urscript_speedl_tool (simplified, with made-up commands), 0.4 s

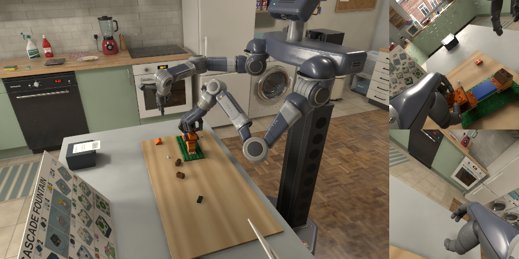R -188 570 1274, 1 100 0, -21 0 98, 50, tips 15 14 124, 24 79 126, 7 79 125, -10 40 66, -21 39 59. L -32 581 1045, 1 100 5, 97 -2 23, 16, tips 17 -25 108, 17 -66 108, 7 -44 64, -10 -43 57, -22 -42 52. Base. Camera 699, -1 47 88, 100 3 0

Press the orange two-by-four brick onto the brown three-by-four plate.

right: speedl(in_tool([0.000, 0.000, 0.000, 0.00, 0.00, 0.00]), a=5)
right: rq_move(123)
right: set_thumb([0.000, 0.000, 0.000])
right: set_index([0.000, 0.000, 0.000])
right: set_middle([0.000, 0.000, 0.000])
right: set_ring([0.000, 0.000, 0.000])
right: set_little([0.000, 0.000, 0.000])
left: speedl(in_tool([-0.003, -0.005, 0.015, 0.00, 0.00, 0.00]), a=5)
left: rq_move(254)
left: set_thumb([0.000, 0.000, 0.000])
left: set_index([0.000, 0.000, 0.000])
left: set_middle([0.000, 0.000, 0.000])
left: set_ring([0.000, 0.000, 0.000])
left: set_little([0.000, 0.000, 0.000])
set_base([0.000, 0.000, 0.000])
